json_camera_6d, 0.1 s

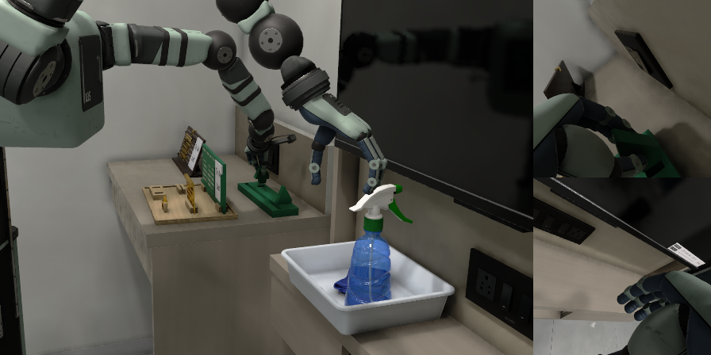R 102 4 819, -3 96 26, 94 12 -32, 61, tips 13 3 105, 17 76 105, 3 76 105, -11 76 102. L -14 -20 1814, 13 86 49, 36 42 -84, 12, tips 12 -27 104, 19 -51 105, 6 -51 105, -8 -37 47. Base. Camera 507, 2 -97 -25
{"right": {"position": [0.102, 0.004, 0.819], "rotation": [0.338, -0.239, 0.910, 0.941, 0.117, -0.319], "gripper": 0.061, "thumb": [0.013, 0.003, 0.105], "index": [0.017, 0.076, 0.105], "middle": [0.003, 0.076, 0.105], "ring": [-0.011, 0.076, 0.102]}, "left": {"position": [-0.014, -0.020, 1.814], "rotation": [0.924, -0.282, 0.257, 0.360, 0.416, -0.835], "gripper": 0.012, "thumb": [0.012, -0.027, 0.104], "index": [0.019, -0.051, 0.105], "middle": [0.006, -0.051, 0.105], "ring": [-0.008, -0.037, 0.047]}, "base": [0.000, 0.000, 0.000]}

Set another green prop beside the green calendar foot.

{"right": {"position": [0.101, 0.003, 0.819], "rotation": [0.338, -0.240, 0.910, 0.941, 0.118, -0.318], "gripper": 0.061, "thumb": [0.013, 0.003, 0.104], "index": [0.018, 0.077, 0.105], "middle": [0.003, 0.076, 0.105], "ring": [-0.011, 0.076, 0.102]}, "left": {"position": [-0.014, -0.017, 1.812], "rotation": [0.933, -0.233, 0.273, 0.353, 0.460, -0.815], "gripper": 0.000, "thumb": [0.012, -0.037, 0.101], "index": [0.019, -0.047, 0.104], "middle": [0.005, -0.044, 0.103], "ring": [-0.008, -0.037, 0.047]}, "base": [0.000, 0.000, 0.000]}
